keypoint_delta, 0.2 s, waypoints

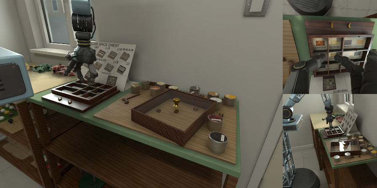R -286 267 794, -11 99 8, -85 -13 52, 26, tips 0 -26 175, 30 120 161, 0 24 178, -30 124 158. Base. Camera 381, 0 40 92, 100 0 0

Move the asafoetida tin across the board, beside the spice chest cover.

R558500481520502484488498512t500488500i500505495m500511500r500499501 B500500501
